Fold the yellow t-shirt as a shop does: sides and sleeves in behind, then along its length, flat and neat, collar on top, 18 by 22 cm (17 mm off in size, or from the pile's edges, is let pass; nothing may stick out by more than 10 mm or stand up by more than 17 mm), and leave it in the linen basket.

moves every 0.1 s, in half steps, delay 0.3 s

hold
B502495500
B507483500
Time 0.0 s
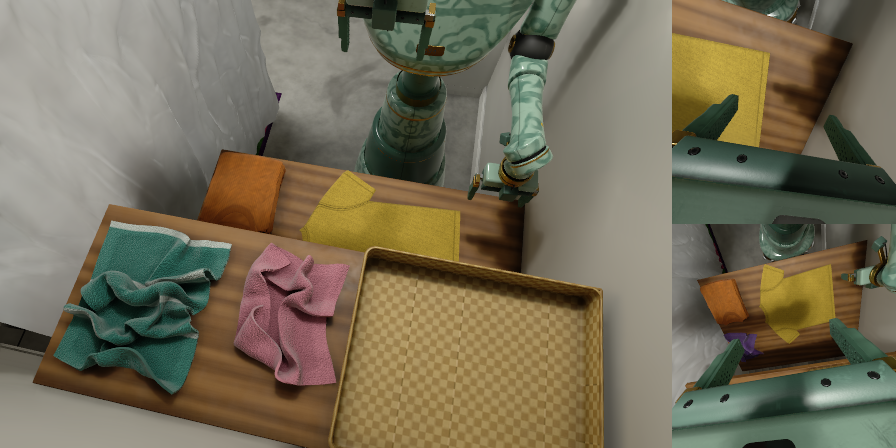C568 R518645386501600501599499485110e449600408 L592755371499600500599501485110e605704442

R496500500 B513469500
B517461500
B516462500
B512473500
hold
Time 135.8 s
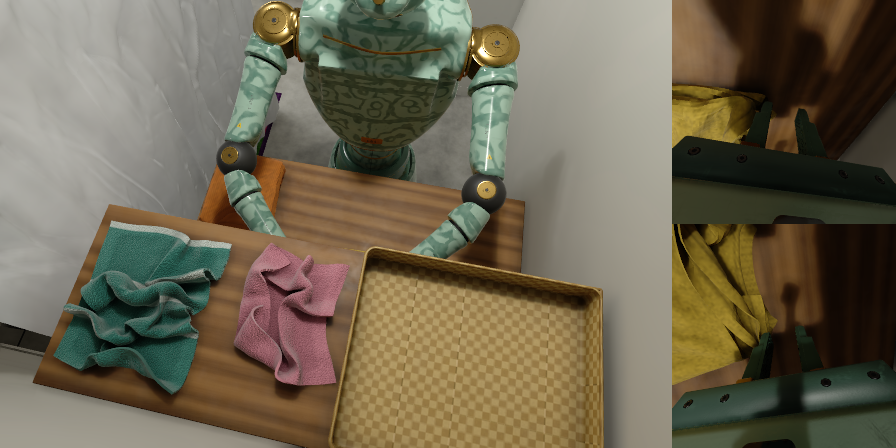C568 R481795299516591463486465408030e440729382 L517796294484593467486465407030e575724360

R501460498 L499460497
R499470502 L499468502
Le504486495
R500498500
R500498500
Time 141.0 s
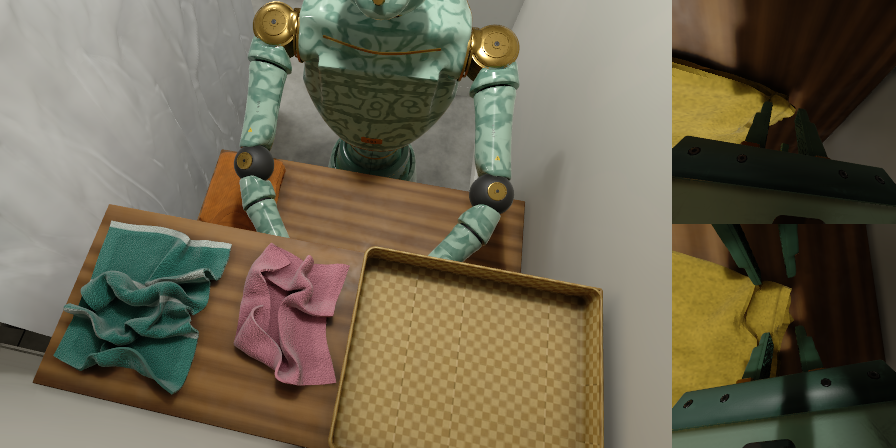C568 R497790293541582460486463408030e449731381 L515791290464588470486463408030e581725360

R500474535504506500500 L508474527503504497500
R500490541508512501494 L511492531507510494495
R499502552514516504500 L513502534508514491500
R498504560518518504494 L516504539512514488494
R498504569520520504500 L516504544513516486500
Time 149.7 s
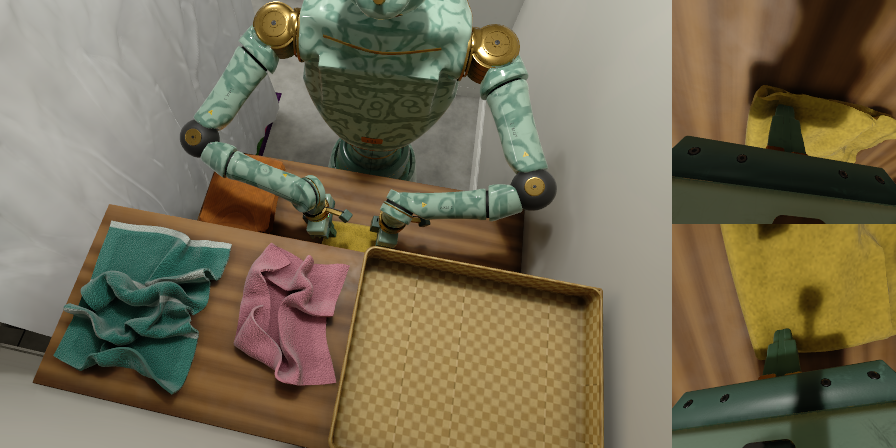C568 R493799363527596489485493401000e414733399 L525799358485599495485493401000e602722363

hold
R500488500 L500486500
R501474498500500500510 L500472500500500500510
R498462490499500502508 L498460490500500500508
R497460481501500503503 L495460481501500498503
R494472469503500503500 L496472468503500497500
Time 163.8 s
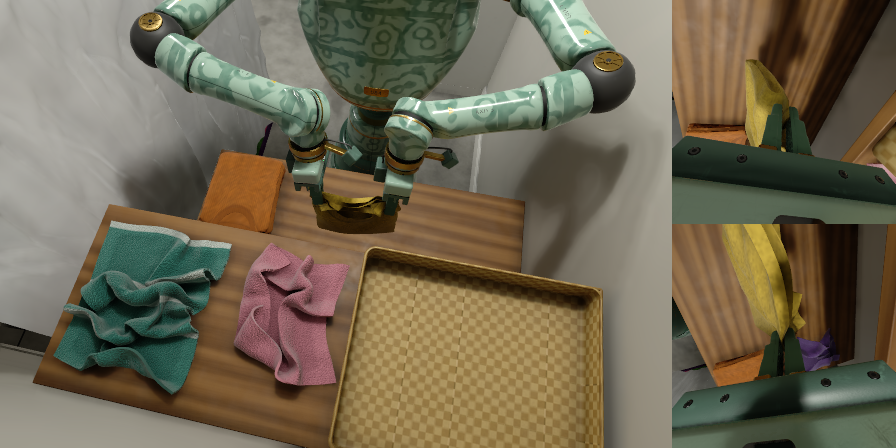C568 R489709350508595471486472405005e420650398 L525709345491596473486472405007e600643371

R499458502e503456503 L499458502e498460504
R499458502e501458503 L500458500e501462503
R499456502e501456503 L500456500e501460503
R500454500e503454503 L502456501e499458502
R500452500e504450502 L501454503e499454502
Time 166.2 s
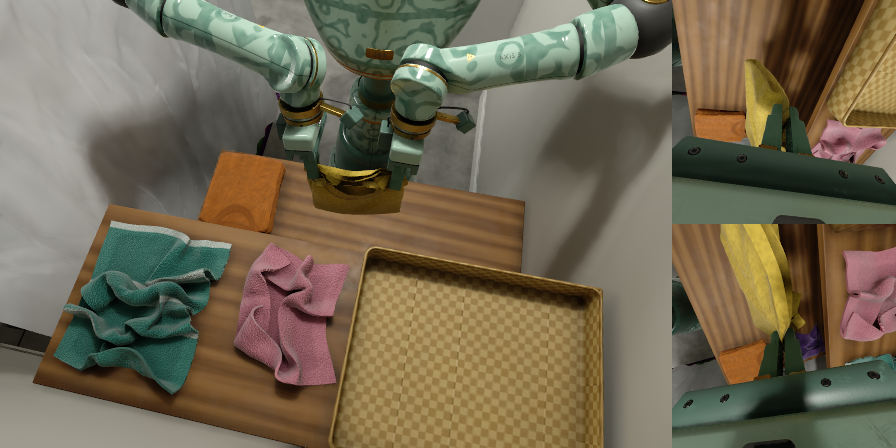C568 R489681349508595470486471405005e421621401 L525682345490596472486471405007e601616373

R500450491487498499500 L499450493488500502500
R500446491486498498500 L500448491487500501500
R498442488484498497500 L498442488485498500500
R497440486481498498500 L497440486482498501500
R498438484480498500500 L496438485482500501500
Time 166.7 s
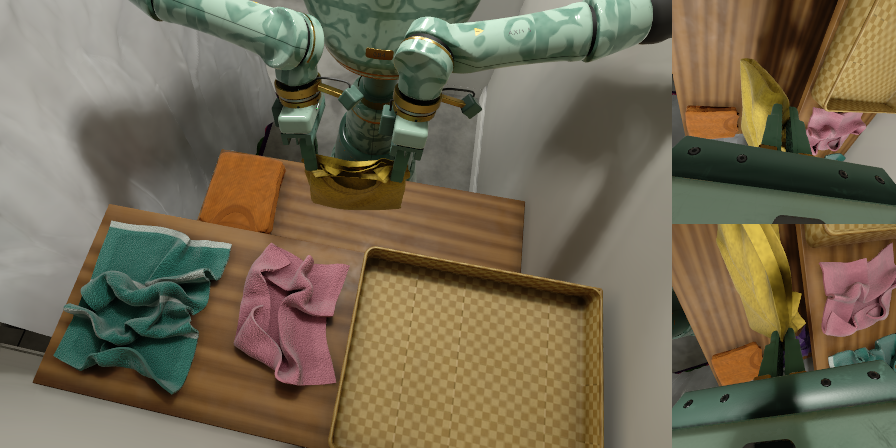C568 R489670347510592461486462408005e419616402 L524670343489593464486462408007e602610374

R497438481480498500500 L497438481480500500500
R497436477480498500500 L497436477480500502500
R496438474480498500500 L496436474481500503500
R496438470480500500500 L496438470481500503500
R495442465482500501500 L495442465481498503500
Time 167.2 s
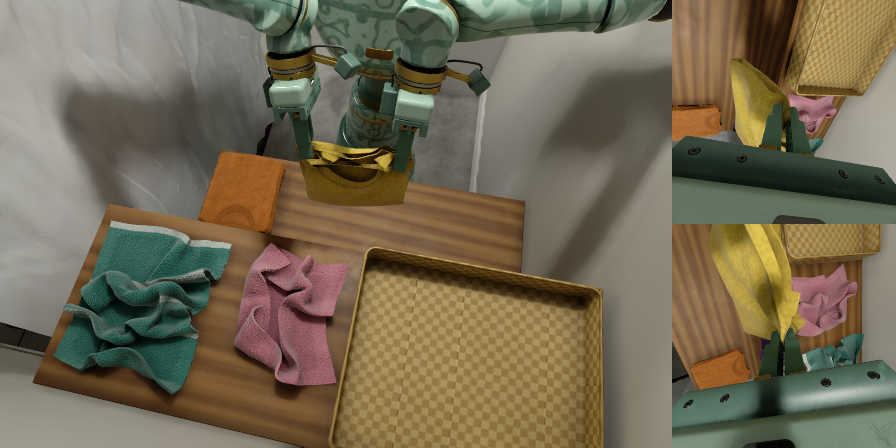C568 R488654343511584447487448415005e417610405 L524655338489586449487448415007e602602376

R494448458482498501500 L496448459481498503500
R493454451482498501500 L495454452481500503500
R492464448482498501500 L492464448484500502500
R493474447485498500500 L493474447485500500500
R491484446487498499500 L493484447487498501500
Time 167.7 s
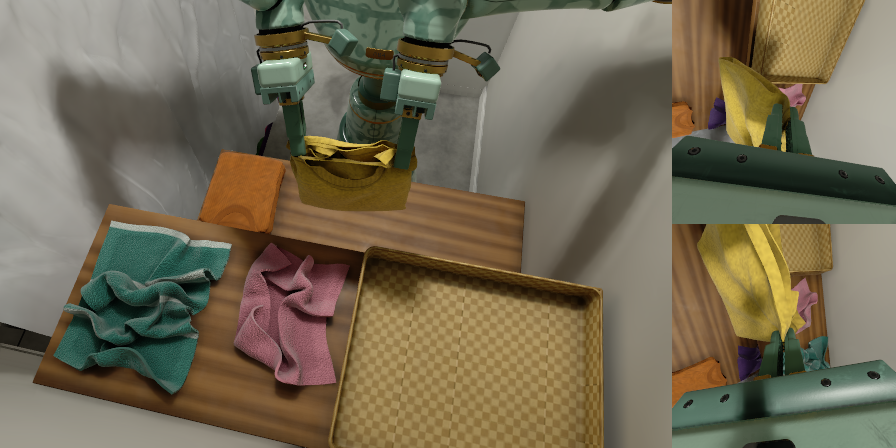C568 R487640334512574434489435425004e418606406 L522640329487576436489435425007e601599377

R490488448487498499500 L493490447488498502500
R493494451489498500500 L493494451489498500500
R493496456491498500500 L493494456491500500500
R495496461491498500500 L495496461493500501500
R495498467 L495498465495500502500
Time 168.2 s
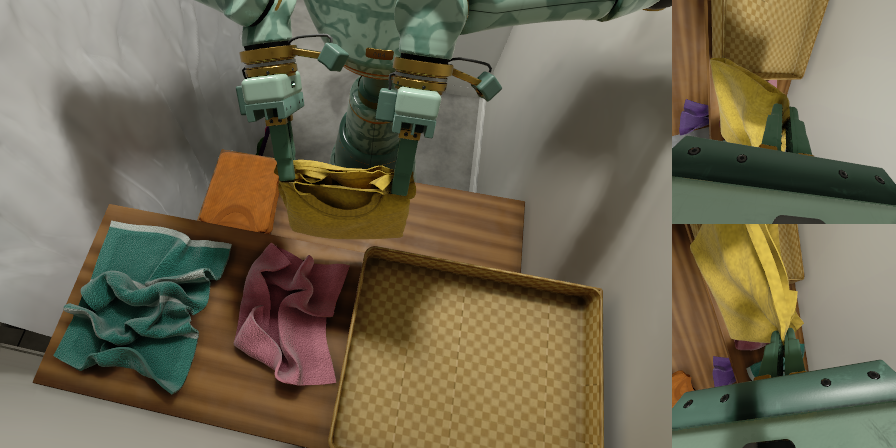C568 R485635320513566426490427432004e420608403 L520635315487569428490427432007e596601375

R497498472496500500500 L497498472496500500500
R496498479496500498500 L498498480496500500500
R498498488 L498498488
hold
hold
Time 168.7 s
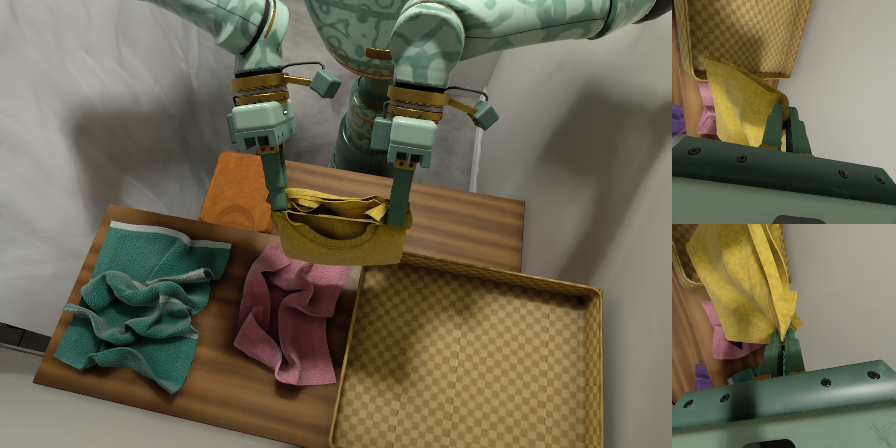C568 R483634310514563423490424436004e423610401 L519635306487565425490424435007e593604374

hold
hold
hold
Le502514496
L499498502e500544489
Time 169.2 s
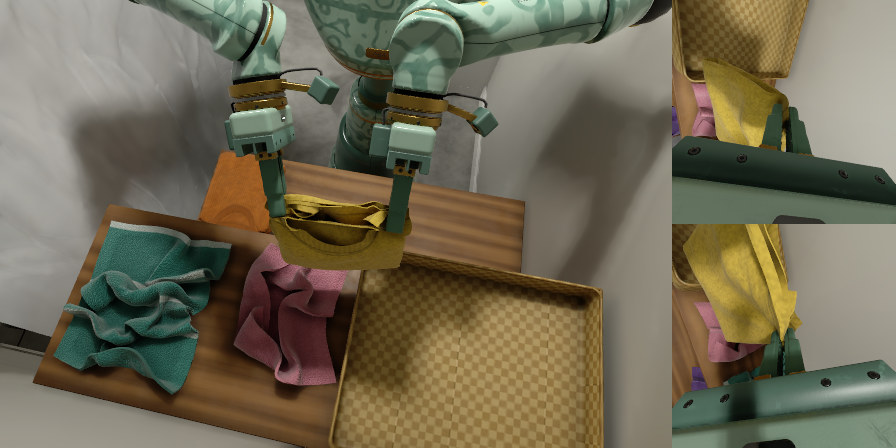C568 R483634309514562423490424436004e423610401 L519635305487565425491424436007e593604374

Le496568485
Le489578486
Le485580489
Re500496500 Le477580492
Le473574497
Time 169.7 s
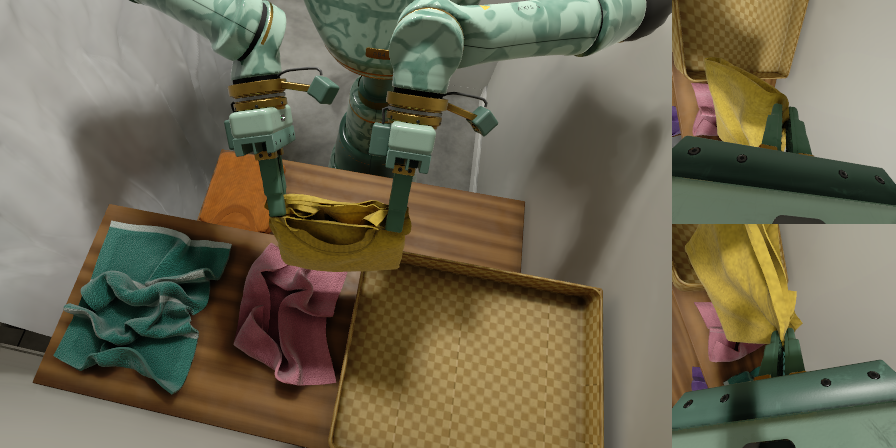C568 R483634309514562423490424436004e423611401 L519635305487565425490424436007e592616371

L501504503e467576501
Le456576505
Le450572509
Le444564513
Le440560518
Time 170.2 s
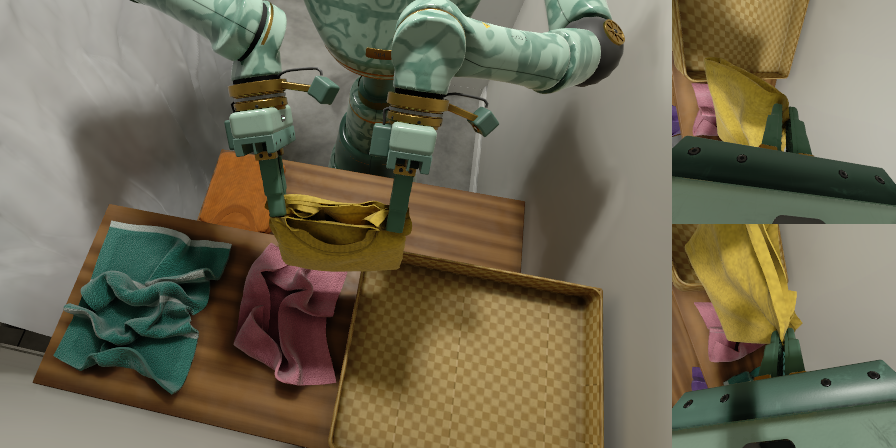C568 R483634309514562423490424436004e423610401 L519635305487565425490424436007e584636371

Le442548518
L501500503
hold
hold
hold
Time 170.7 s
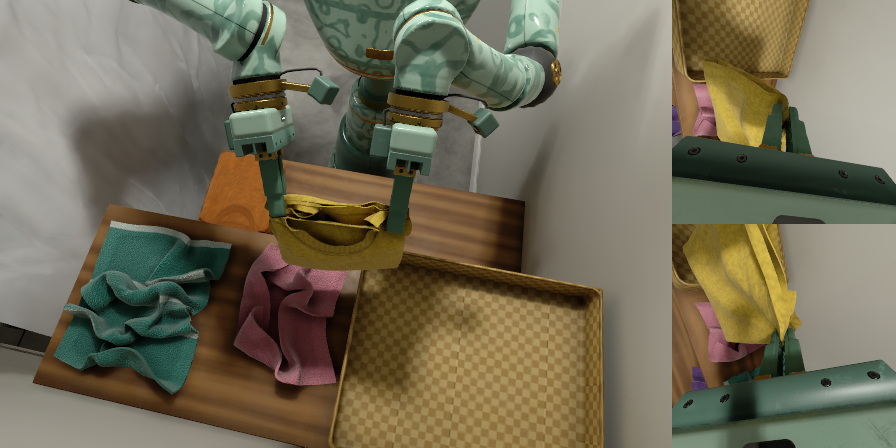C568 R483634309514562423490424436004e423610401 L519635305486565425490424436007e571649374

hold
hold
hold
hold
hold
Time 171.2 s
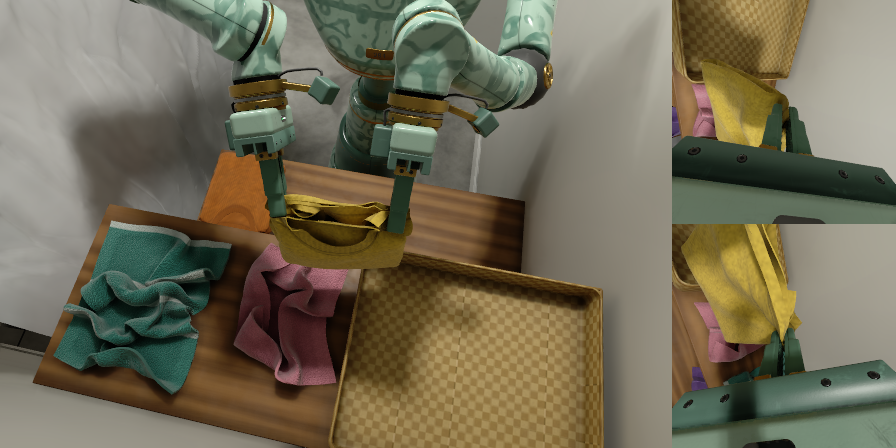C568 R483634309514562423490424436004e423610401 L519635305487564424490423436007e571649374

hold
hold
hold
hold
hold
hold
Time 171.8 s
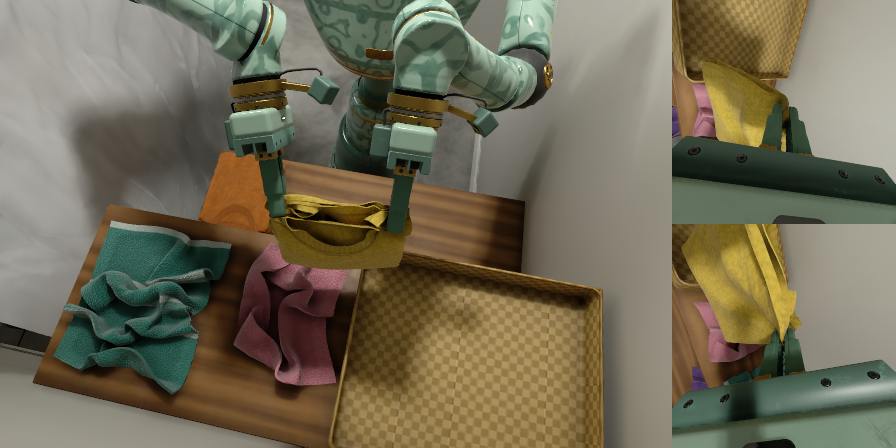C568 R483634309514562423490424436004e423610401 L519635305487564424490423437007e571649374

hold
B502502501
B504503501
B504503501
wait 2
L498496506500500500500
B501501500
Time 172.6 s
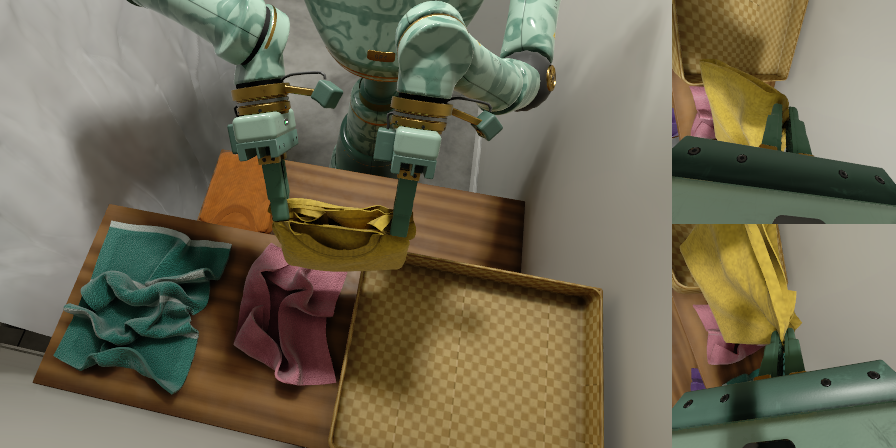C568 R485635307514562423490424436004e424610399 L520635303487564425491423436007e572649373

hold
B502501500
B502501500
B502502501
B502502501
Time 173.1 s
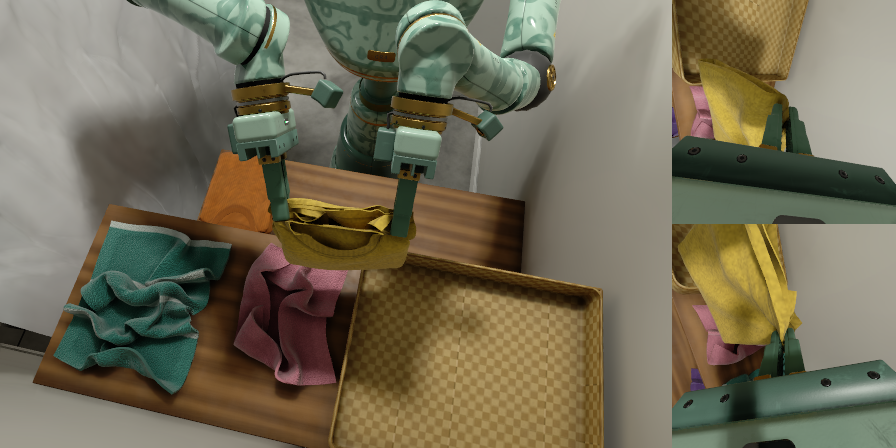C568 R485634307514562423490424436004e424610399 L520635303487565425491424436007e572649373

B502502501
B503502500
B503503500
B503503501
B503503501
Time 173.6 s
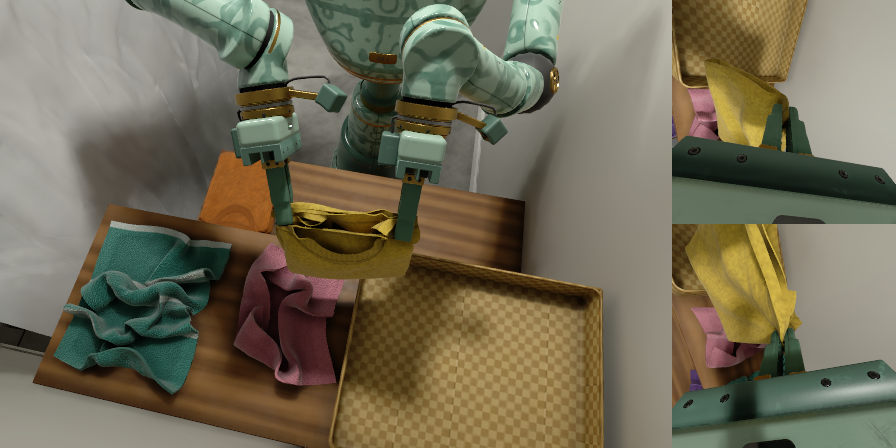C568 R486634306515562423490424436004e425610397 L521635301487564425491424436007e574649371

B504503501
B504503501
B504503501
B504503501
B504503501
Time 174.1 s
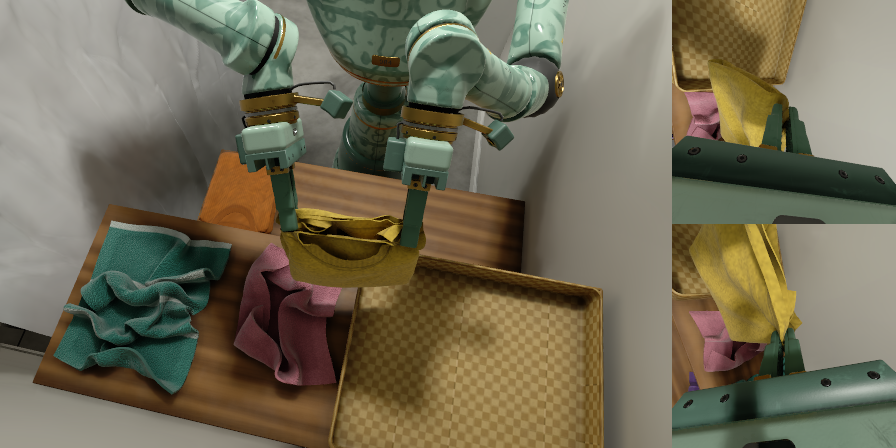C568 R488634304515562423490424436004e427610395 L523635299487564425491424436007e575649370

B504503501
B504504501
B499499500
hold
hold
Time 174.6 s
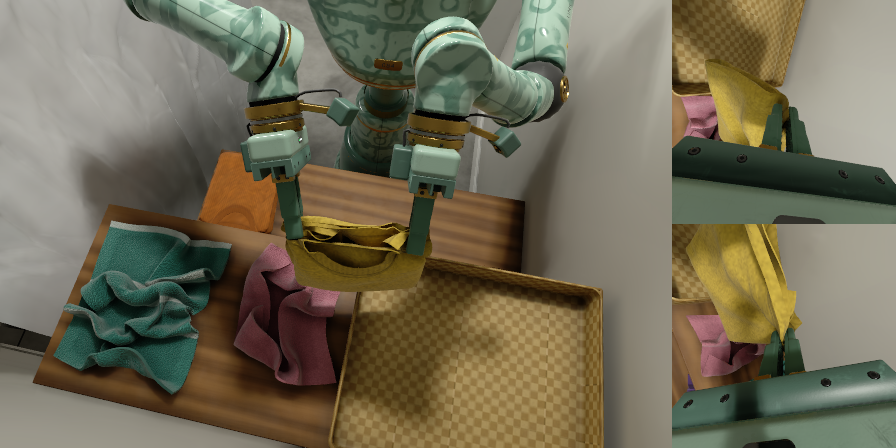C568 R489634301515562423491424436004e428610392 L525635297488564425491424436007e577649367

hold
hold
hold
hold
hold
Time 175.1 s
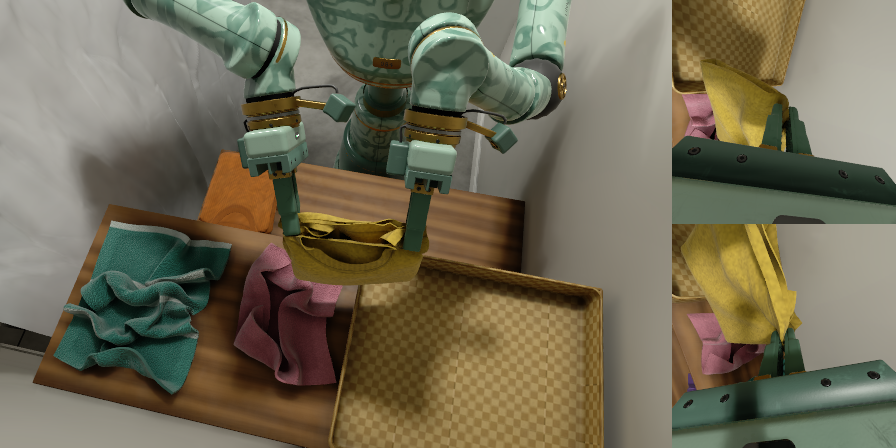C568 R488634302515562423490423436004e428610393 L524635298488564425491424436007e576649368

hold
hold
hold
hold
hold
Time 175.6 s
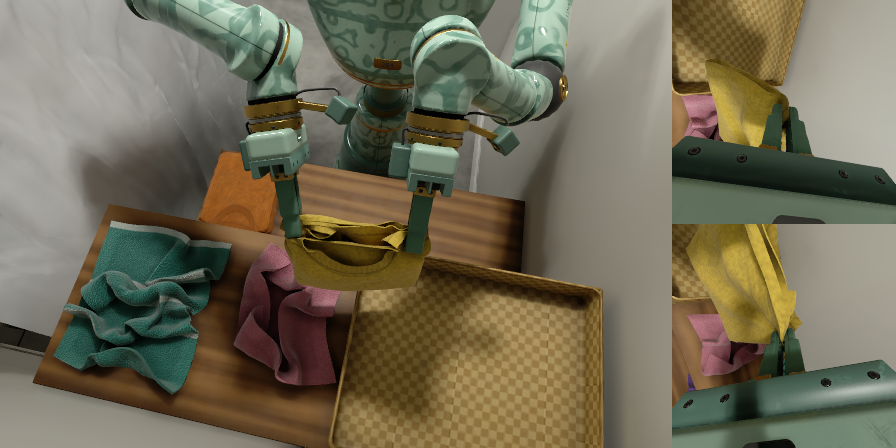C568 R489634302515562423490423436004e428610393 L524635298488564425491424436007e576649368

hold
hold
hold
B498498500
B496497499
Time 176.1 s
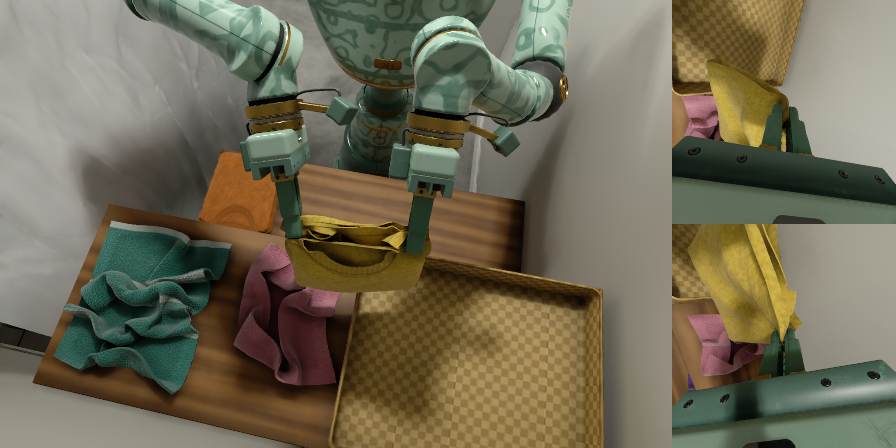C568 R489634302515562423491424436004e428610393 L524635298488564425491424436007e576649368

B495496499
hold
B502501501
hold
hold
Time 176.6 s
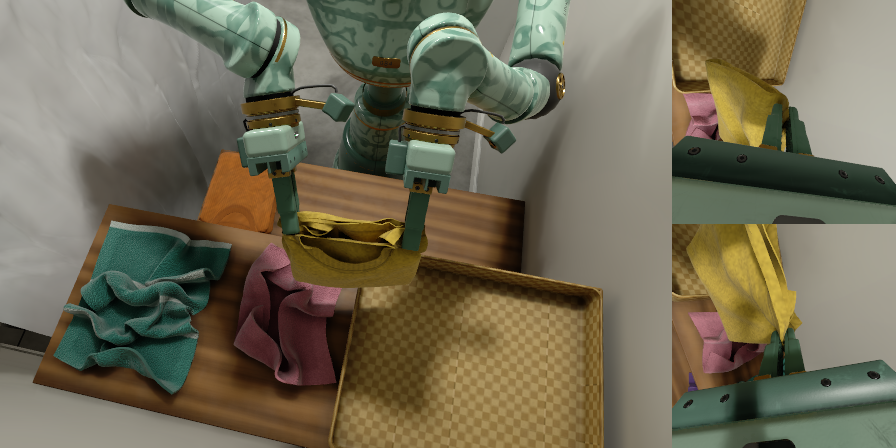C568 R487634304515562423490423436004e427610395 L523635300487564425491423436007e575649370

hold
hold
hold
hold
hold
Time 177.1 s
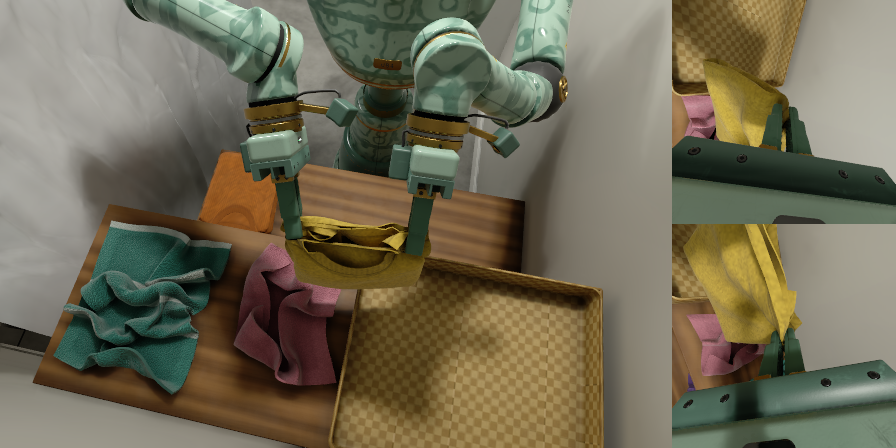C568 R488634303515562423491424436004e427610394 L524635298487565425491424436007e576649369

hold
hold
hold
hold
hold
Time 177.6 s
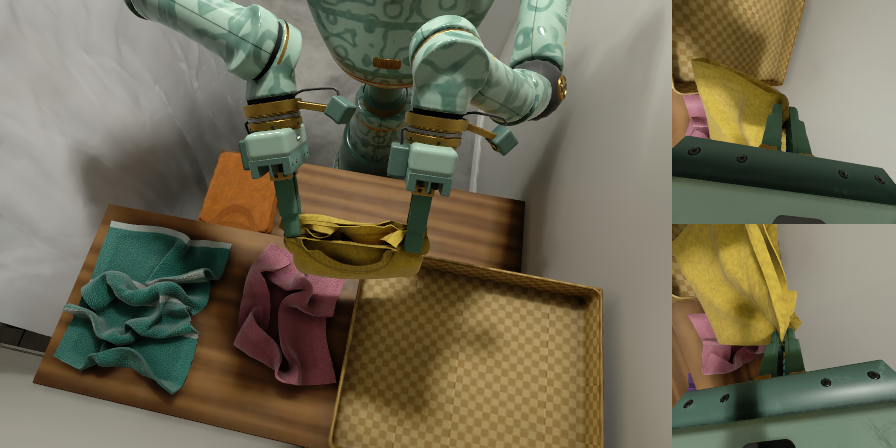C568 R488634303515562423491424436004e427610394 L524635298487565425491424436007e576649369

hold
hold
hold
hold
hold
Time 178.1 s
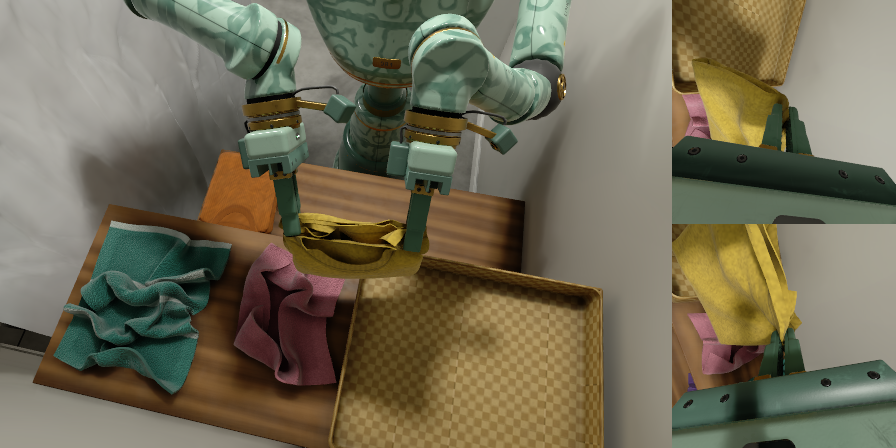C568 R488634303515562423491424436004e427610394 L524635298487564425491424436007e576649369

hold
hold
hold
hold
hold
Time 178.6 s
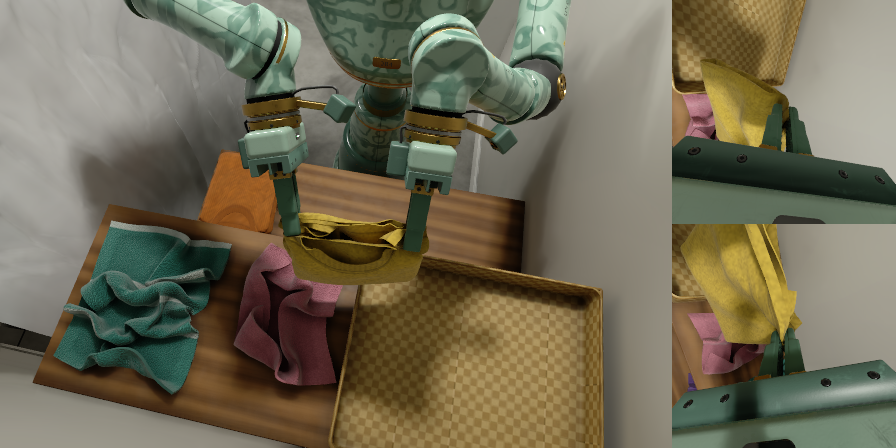C568 R488634303515562423491424436004e427610394 L524635299487564425491424436007e576649369

hold
hold
hold
hold
B500504501
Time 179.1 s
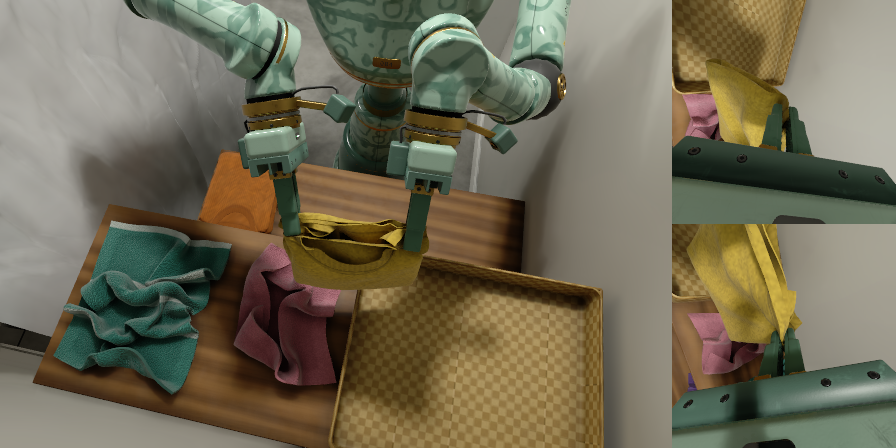C568 R488634303515562423491424436004e427610394 L524635299487564425491424436007e576649369

B499515505
B498527511
B497536515
B497537515
B498531512
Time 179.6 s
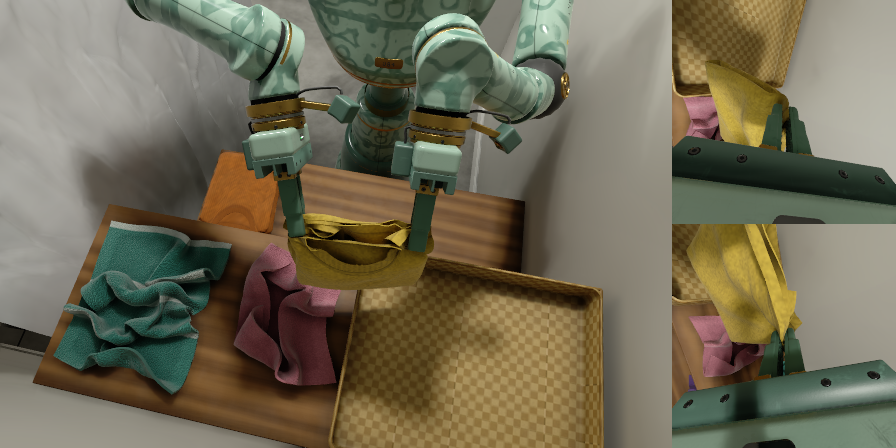C568 R494634302517562423491424436004e433610392 L529635298489565424492424436007e582649369

B499519507
hold
hold
hold
hold
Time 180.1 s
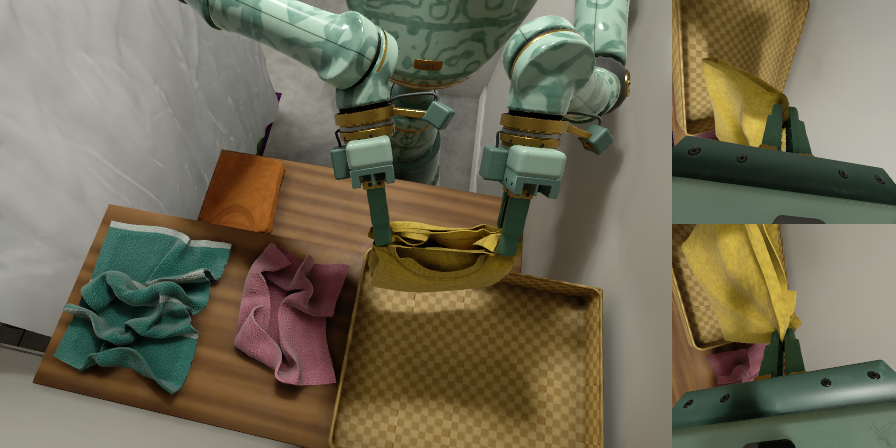C568 R516634300518562424494424436004e449610388 L551635298491564424495424436007e598649371

hold
hold
hold
hold
hold
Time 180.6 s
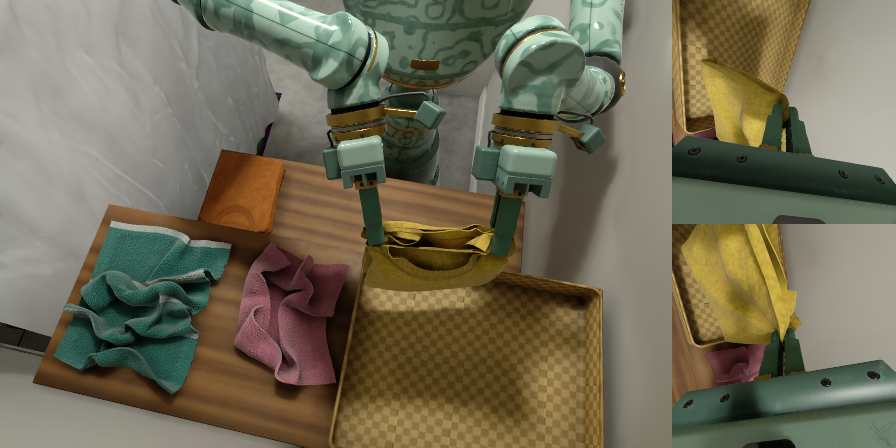C568 R515634300519562424494424436004e449610388 L551635298491564424495424436007e598649371

hold
hold
hold
hold
R499498497 L499498497
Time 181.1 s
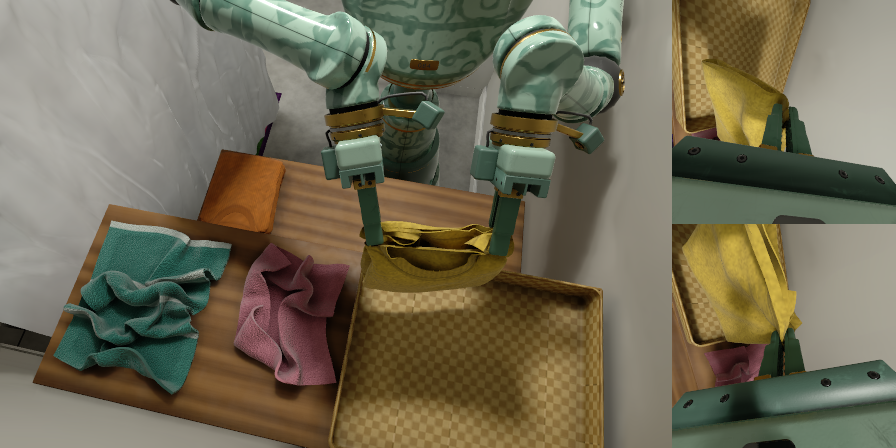C568 R514634300519562424494424436004e448610388 L550635298491564424494424436007e598649371

R502498490497500501500 L503498493497502501500
R507498483495500502500 L507500483496502500500
R508498477 L510500476495502502500
R508500471493502501500 L510498467495504502500
R508500466491502500500 L509498465493504501500
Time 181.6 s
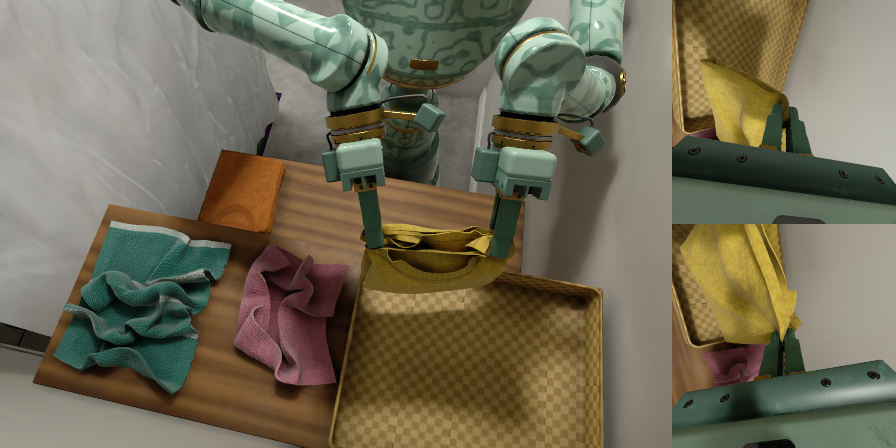C568 R514634298518561423494423437004e450611387 L550635296490563423494423437007e599648370

R508500462491504500500 L509500460490504502500
R509498458490504502500 L508500456489506504500
R508498456490504502500 L511500450489506504500
R507498453488502503500 L509500449489506504500
R505500452486504503500 L505500448488506503500
